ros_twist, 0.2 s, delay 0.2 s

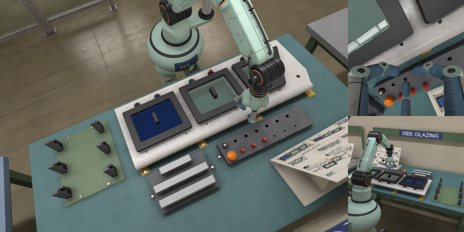R 530 44 93, -1 0 -100, 88 48 -1, 29, tips 0 -22 132, 19 11 132, -19 11 132. Base. Camera 809 -328 866, -46 11 -88, 43 90 -11

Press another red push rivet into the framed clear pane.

twist: {linear: {x: 0.202, y: 0.012, z: -0.044}, angular: {x: 0.00, y: 0.00, z: 0.00}}
gripper: {position: 0.029}
thumb: {thumb_x: 0.000, thumb_y: 0.000, thumb_z: 0.000}
index: {index_x: 0.000, index_y: 0.000, index_z: 0.000}
middle: {middle_x: 0.000, middle_y: 0.000, middle_z: 0.000}
cmd_vel: {linear: {x: 0.000, y: 0.000}, angular: {z: 0.00}}
